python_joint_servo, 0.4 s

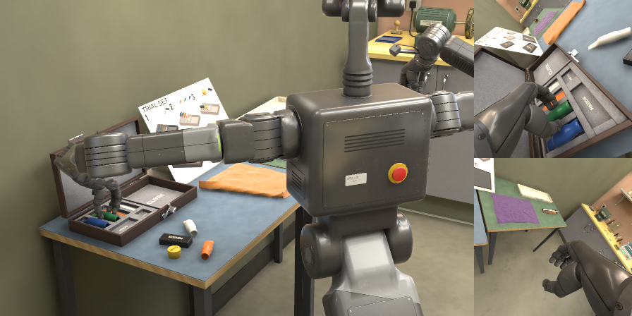R joints 65 82 -37 123 73 -89 46, 402 -378 282, 1 0 -100, 99 -17 1, 36, tips 15 21 125, 21 72 125, 4 73 125, -12 73 122, -27 75 109. L joints 78 85 -97 76 132 -50 -80, 412 542 47, 7 6 -100, -67 74 0, 28, tips 14 -25 124, 24 -69 125, 5 -67 125, -10 -43 56, -22 -42 51. Torso joints 304. Base. Camera -1264 649 862, 89 -26 -37, -29 -96 -2
right.servo_j([1.127, 1.428, -0.645, 2.155, 1.275, -1.550, 0.808])
right.gripper.move(0.036)
right.move_thumb(0.015, 0.021, 0.125)
right.move_index(0.021, 0.072, 0.125)
right.move_middle(0.004, 0.073, 0.125)
right.move_ring(-0.012, 0.073, 0.122)
right.move_little(-0.027, 0.075, 0.109)
left.servo_j([1.354, 1.488, -1.698, 1.324, 2.311, -0.870, -1.401])
left.gripper.move(0.028)
left.move_thumb(0.014, -0.025, 0.124)
left.move_index(0.024, -0.069, 0.125)
left.move_middle(0.005, -0.067, 0.125)
left.move_ring(-0.010, -0.043, 0.056)
left.move_little(-0.022, -0.042, 0.051)
torso.move(0.304)
base.move(0.000, 0.000, 0.000)

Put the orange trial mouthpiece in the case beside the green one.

right.move_index(0.021, 0.071, 0.125)
left.servo_j([1.387, 1.569, -1.652, 1.479, 2.238, -0.980, -1.393])
left.gripper.move(0.037)
left.move_thumb(0.015, -0.021, 0.124)
left.move_index(0.024, -0.073, 0.125)
left.move_middle(0.006, -0.072, 0.125)
left.move_ring(-0.010, -0.042, 0.063)
left.move_little(-0.021, -0.039, 0.057)
